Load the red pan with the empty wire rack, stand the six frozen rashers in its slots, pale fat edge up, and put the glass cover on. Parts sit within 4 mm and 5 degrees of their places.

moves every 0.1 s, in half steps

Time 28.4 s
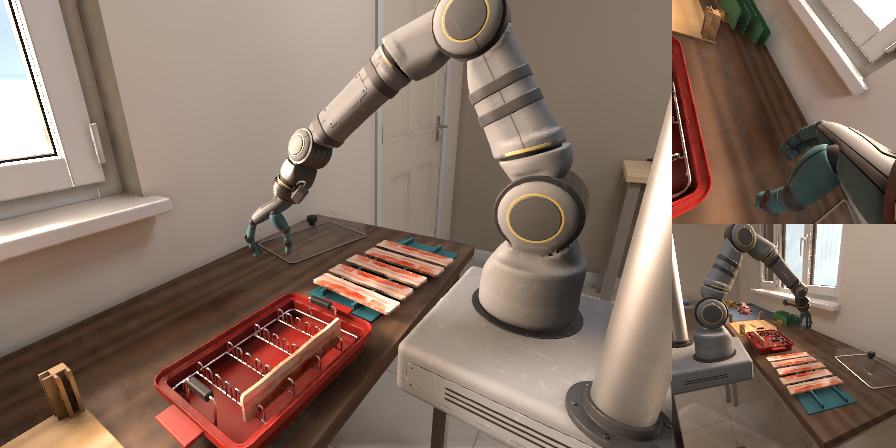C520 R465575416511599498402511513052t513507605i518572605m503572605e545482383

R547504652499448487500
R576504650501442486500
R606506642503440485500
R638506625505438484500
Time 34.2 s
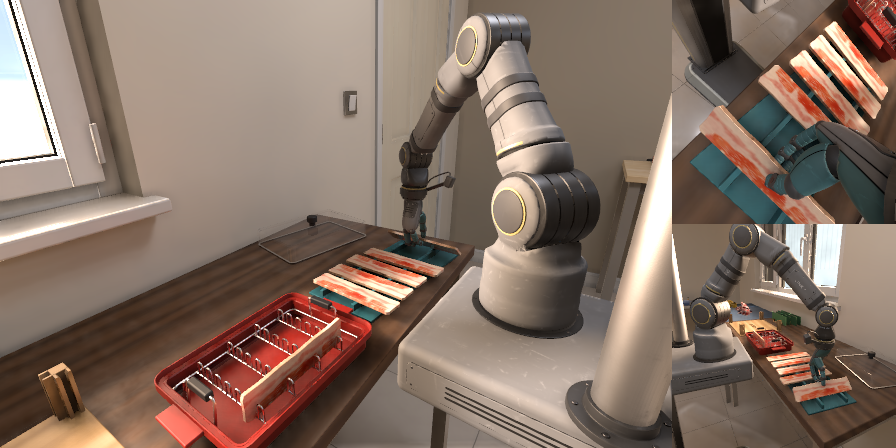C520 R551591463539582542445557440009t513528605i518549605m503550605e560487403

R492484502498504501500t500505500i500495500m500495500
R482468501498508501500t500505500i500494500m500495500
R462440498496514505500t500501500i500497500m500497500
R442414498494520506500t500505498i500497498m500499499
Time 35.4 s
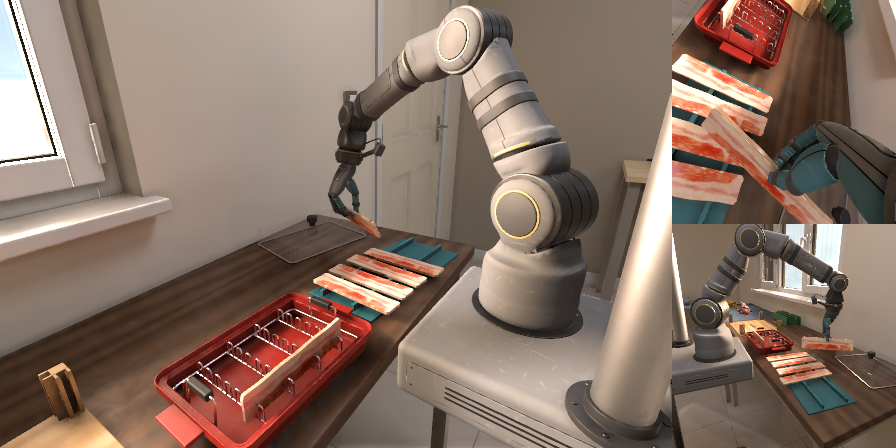C520 R504569452538591515415541468002t512532604i518546605m503546605e550486398

R351496392493552524500
R371496379496552525500
R393496365498554526500
R413496354500552525500
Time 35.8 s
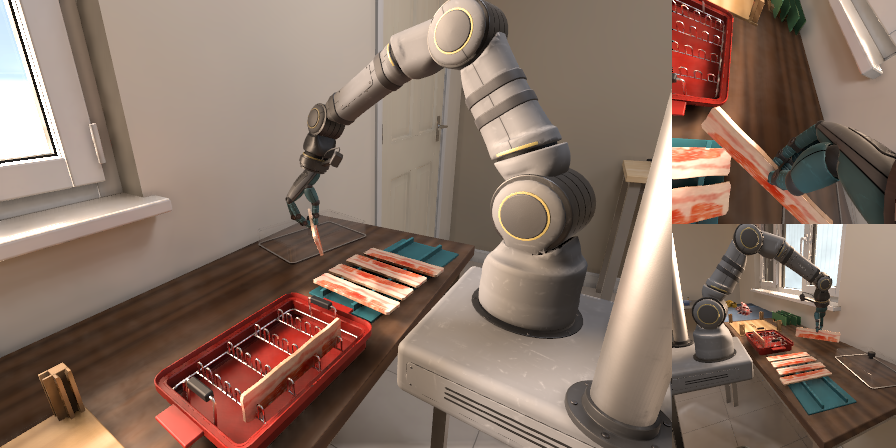C520 R481568434529596503405529493002t512532604i518545605m503546605e547484391

R435496344499550523500
R454496343501548522500
R473496348502544520500
R486496355502538520500
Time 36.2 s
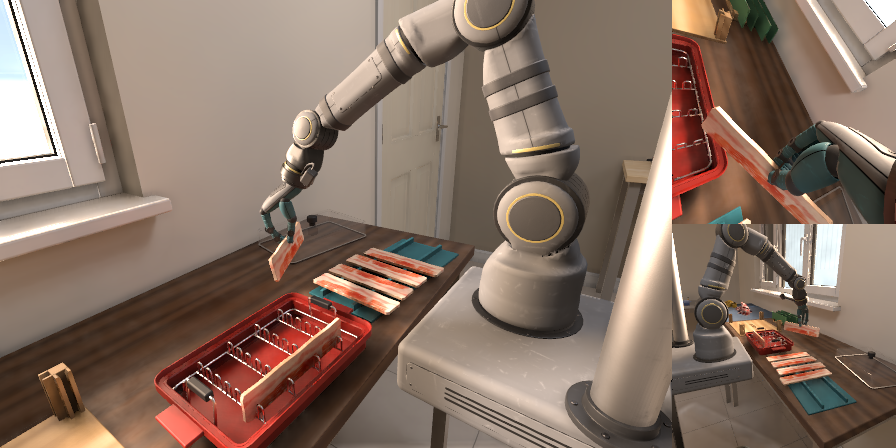C520 R472568409517598498403517519002t512532604i518545605m503546605e551478378

R497496362502534517500
R503498368502532515500
R510500373501530513500
R515504378502530512500
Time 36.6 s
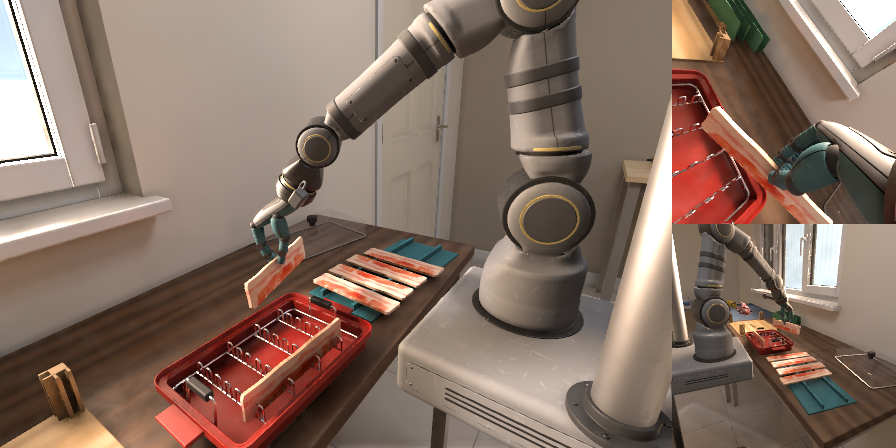C520 R472568388509600498407509536002t512532604i518545605m503546605e558476370

R519510382502530512500
R522514387504530511500
R523518393505530513500
R524522402507530512500
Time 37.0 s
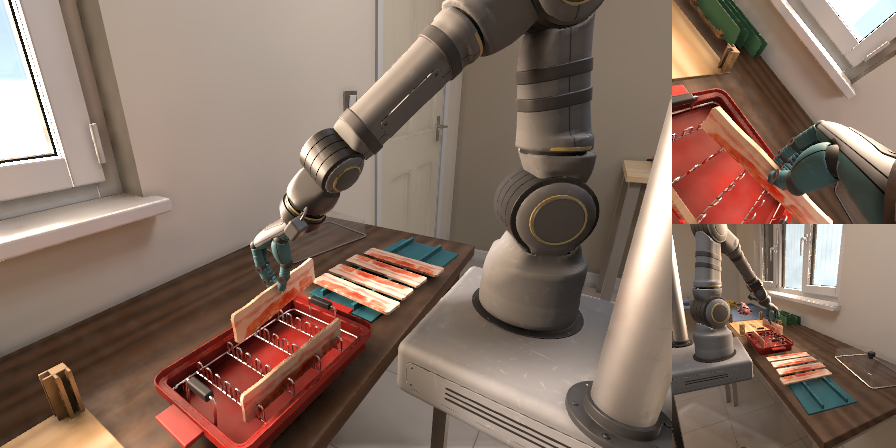C520 R475570369503600499414503550002t512532604i518545605m503546605e560476366

R519524423506524511500
R515520444503518510500
R509512467501512506500
R505506484
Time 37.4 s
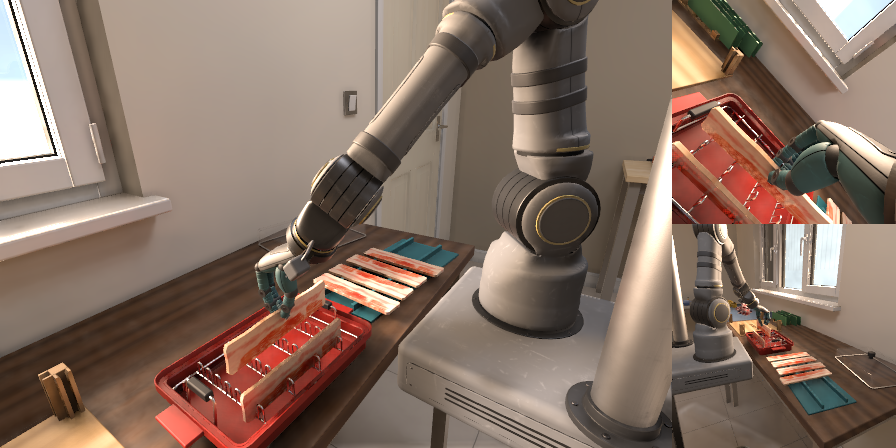C520 R477573358497600502420497560002t512532604i518545605m503546605e558476364

hold
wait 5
R500498504
hold
hold
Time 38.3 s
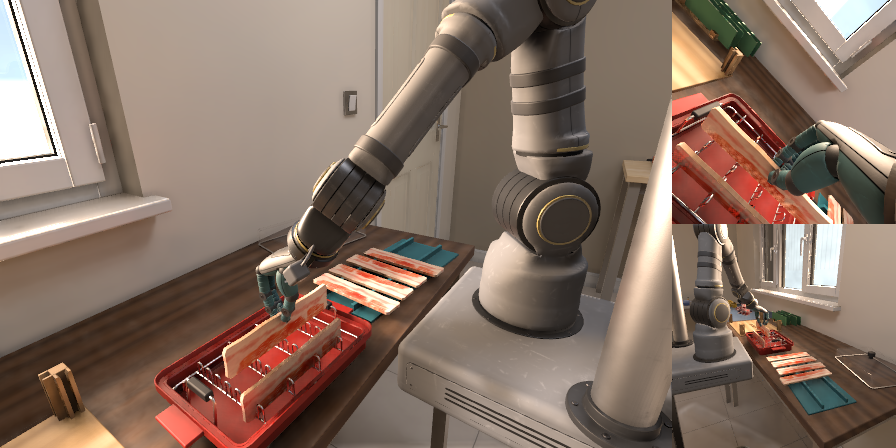C520 R478574358497600502421496561002t512532604i518545605m503546605e557476364

hold
R504512500501502497500
R506524499500504496500
R505536497499504494500t502511496i499492497m501495498
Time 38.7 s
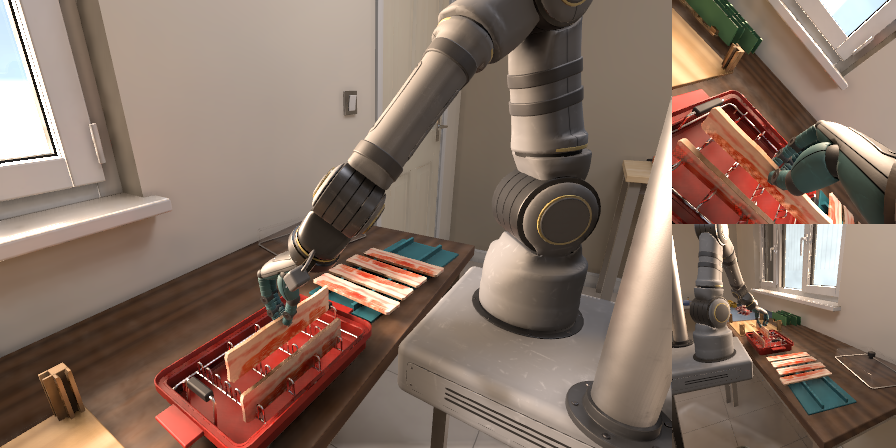C520 R478576357498600502421497562002t512532604i518545605m503546605e556476364

R502540499
R500540500
R501536502
R501534502
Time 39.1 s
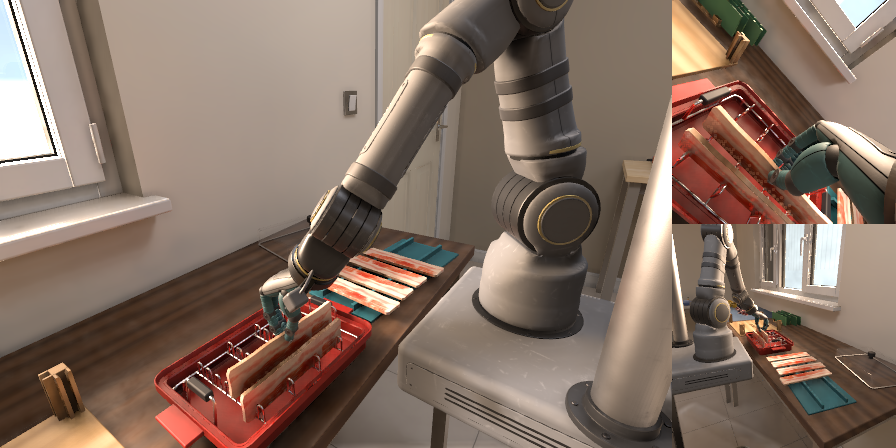C520 R478582357500600502422499562002t513531604i518545605m504546605e550478364

R501534502
R501532502
R501528502
R501520502
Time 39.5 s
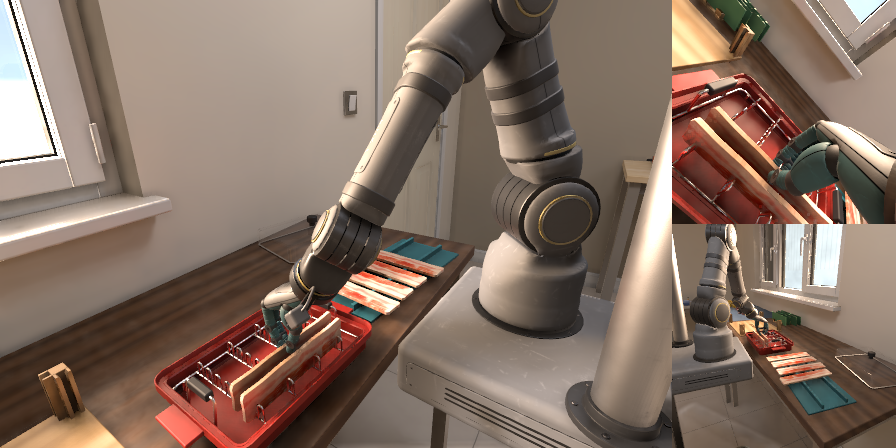C520 R478587357500600502422499562002t513531604i518545605m504546605e546479364

hold
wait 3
R499498503t501506498i500496498m500498499
Rt500499500i500499500m500499500
Ri500501500m500501500
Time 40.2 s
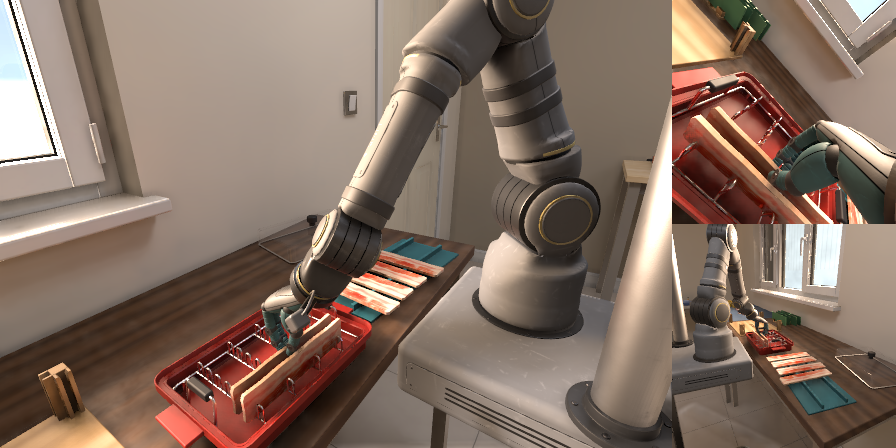C520 R478588357500600502422499562003t513531604i518545605m504546605e545480364

R499496503t500499500i500502500m500502500
R499486503t500498500i500503500m500503500
R499474503t500498500i500503500m500503500
R497458504t500492500i500509500m500509500
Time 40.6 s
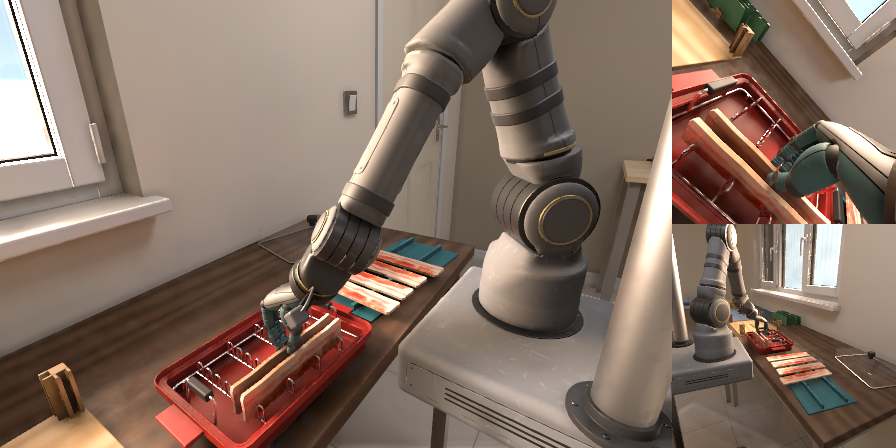C520 R478586357500600502422499562008t513528605i518548605m504549605e546479364

R500446512500504500500t500487500i500514500m500513500
R503438546494522494500t500483500i500518500m500515500
R512436587489544488500t500484500i500517500m500517500
R524452631482560485500
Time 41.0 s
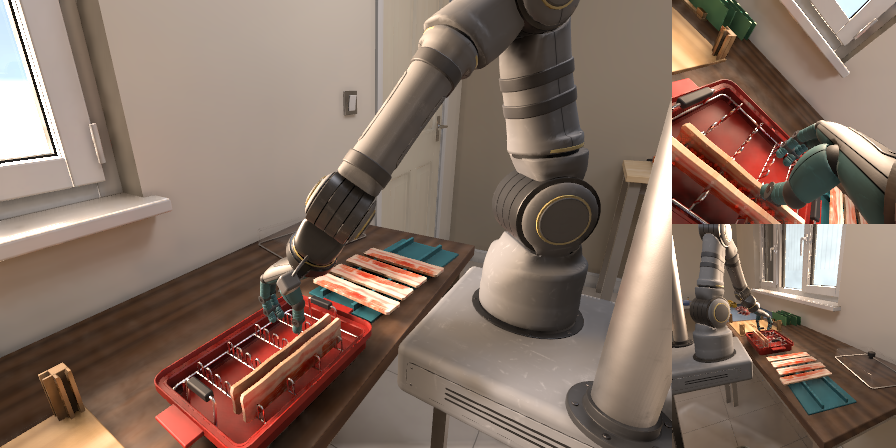C520 R479578363502600500428502569039t512513605i518566605m504564605e553477365

R538472655478568485500
R549488667476570486500
R559498673475570488500
R571504671474570489500
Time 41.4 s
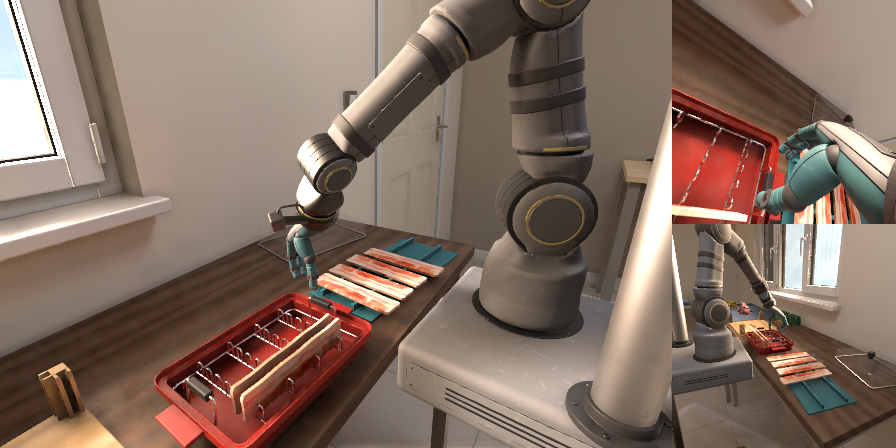C520 R485574387508599485459517590051t512507605i518571605m504572605e558476368

R580506666473572492500
R591506660472572495500
R601506654474572498500
R611508647473570501500
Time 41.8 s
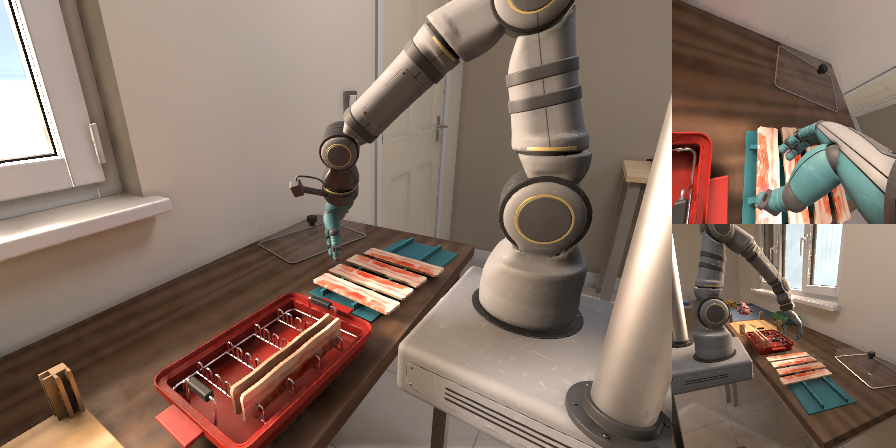C520 R499575412502595468496532595052t512507605i518571605m504572605e558476373

R621508641474570503500
R628510633475570505500
R634512622477568508500
R627522606480564509500
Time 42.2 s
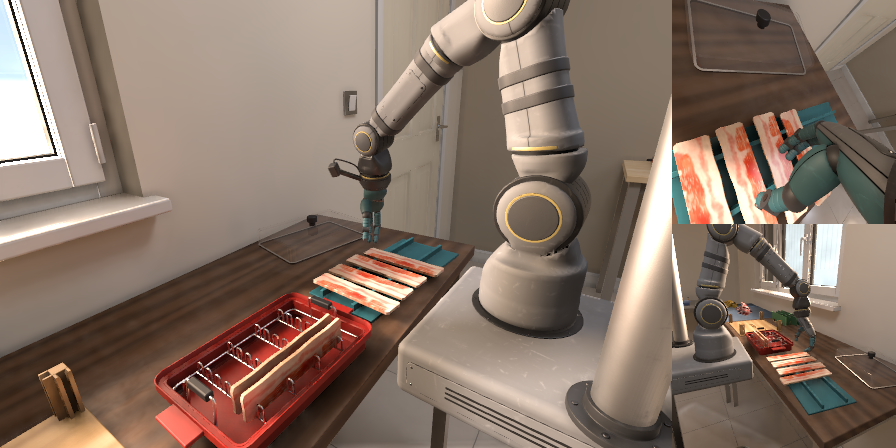C520 R517576433485589457530545584052t512507605i518571605m504572605e558477379

R617534588482556510500
R597550568484548509500
R576560551488538507500
R553556535492528507500
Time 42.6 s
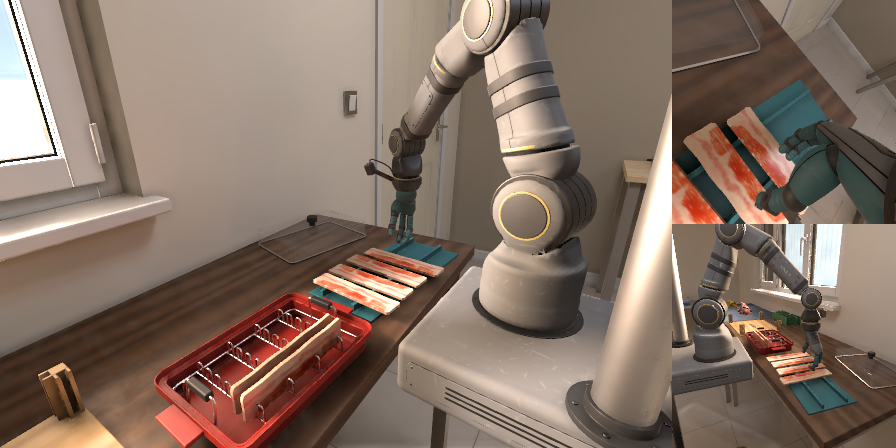C520 R533583445468584455549555568052t512507605i518571605m504572605e556480388

R535544522496518505500
R520526512
R510512506500506500500
hold
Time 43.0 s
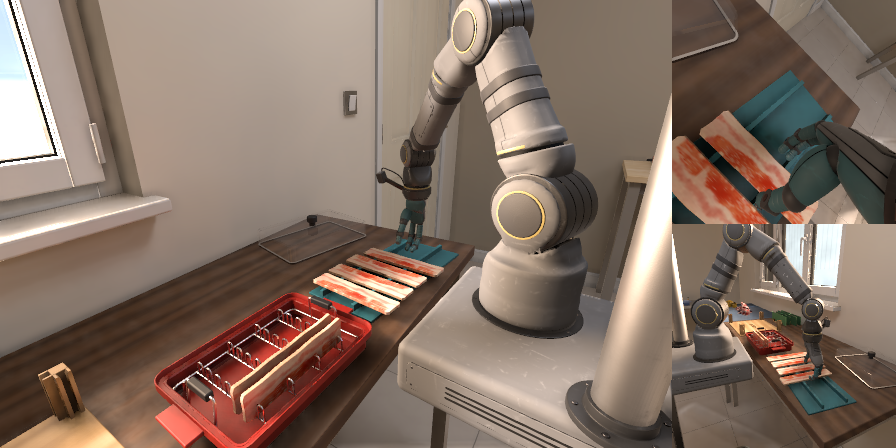C520 R538588448463582456553557562052t512507605i518571605m504572605e555482393

hold
R500500500500500500500
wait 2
R498516501500498500500t500503500i500497500m500497500
R498532501t500506500i500495500m500495500
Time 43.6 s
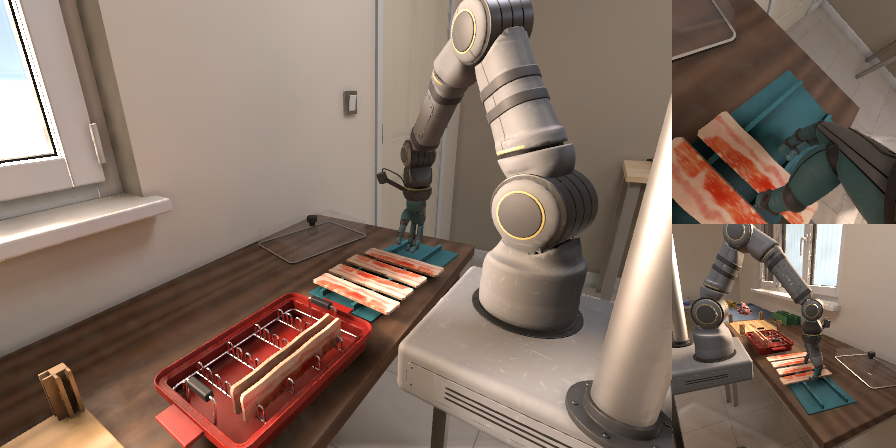C520 R538589448463582457553557562051t512508605i518571605m504571605e554482393

R498544501
R498546501500498500500t500505500i500495500m500495500
R496536497t500504500i500495500m500495500
R495526496t500504500i500495500m500495500
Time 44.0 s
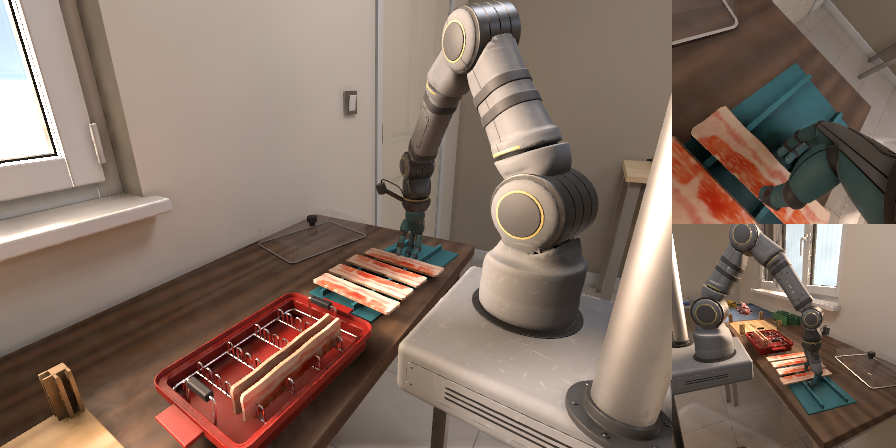C520 R538596448463582456553557563039t513514605i518565605m504565605e552485397

R494516494t500504500i500495500m500495500
R494508494t500504500i500495500m500495500
R495496496t500505500i500495500m500495500
R498484496t500505500i500495500m500496500
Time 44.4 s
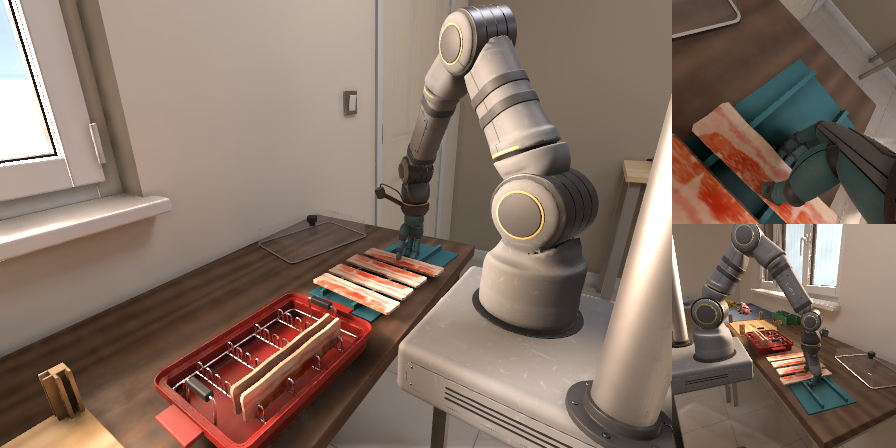C520 R537597447463582456553557563028t513518605i518559605m504559605e552485398

R498474496t500505500i500495500m500496500
R497470495t500505500i500495500m500495500
R494472494t500505500i500495500
R492478493t500505500i500495500m500495500
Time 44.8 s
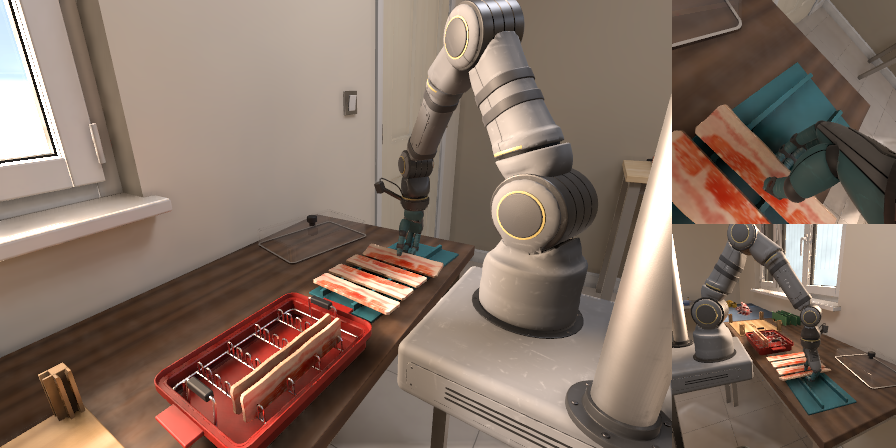C520 R537593446463582456553557563017t513524605i518553606m504554605e553483395

R493484495t500505500i500494500m500495500
R494488494t500506500i500494500m500495500
R495492496t500506500i500494500m500495500
R496494497t500506500i500493500m500495500
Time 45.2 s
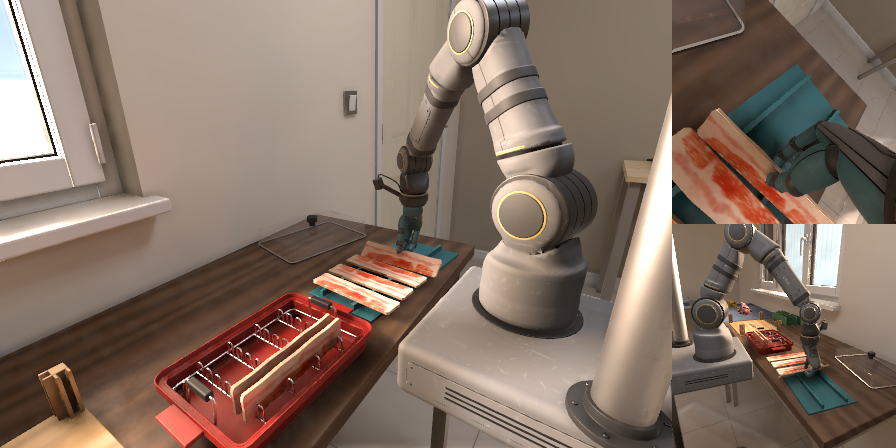C520 R536591445463582456553557563005t513530605i518547606m504548605e553482393

R494486497500498500500i500496500m500495500
R492472493502494499500t500503499i499497499m499500500
R482444485503486496500t500508497i499495498m500499499
R473420476506478494500t501512495i499493496m500498498
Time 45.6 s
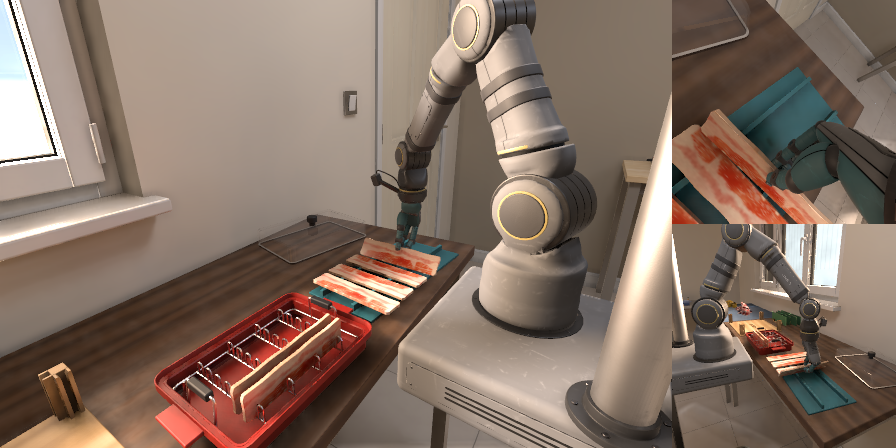C520 R534587444465583456551556565003t513530605i518545606m503547606e555481390

R459406468510470492500t501514495i499492497m500497498
R448404456511464491500i499492497m500496498
R430420440516456491500t502512496
R415440421518448492500
